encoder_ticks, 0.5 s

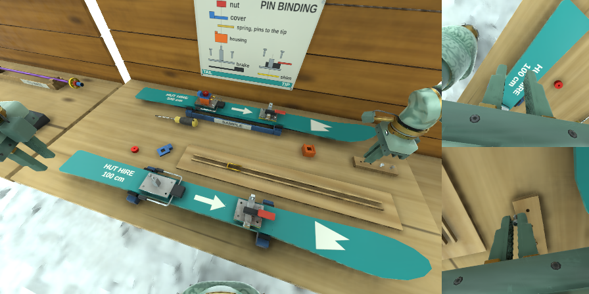R joints 97 72 -100 89 -118 91 -81, 527 -477 63, 0 -1 -100, 95 -32 0, 8. L joints 90 85 -69 122 136 -122 -5, 431 403 189, 1 1 -100, 99 10 1, 24. Torso joints 314. Base. Head 0 49. Camera 221 0 502, 62 0 -78, 0 -100 0
3157,2871,906,3066,700,3087,1125,8,3070,3015,1257,3436,3594,657,1994,24,314,0,0,2048,2049,2602

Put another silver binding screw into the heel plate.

3169,2804,905,3303,641,3124,1411,0,3069,3014,1257,3436,3591,659,1993,24,314,0,0,2048,2049,2602
